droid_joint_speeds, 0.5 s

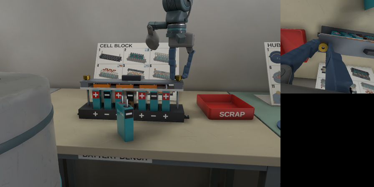R joints 52 46 89 0 44 -30, 409 -485 954, 0 0 -100, 38 93 0, 24. Torso joints 264. Base. Camera -311 -275 1079, 96 -11 -25, -12 -99 -1

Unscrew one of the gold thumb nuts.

[0.04, -0.02, 0.04, 0.00, -0.02, -2.22, 1.00, 0.000, 0.000, 0.000, 0.000]
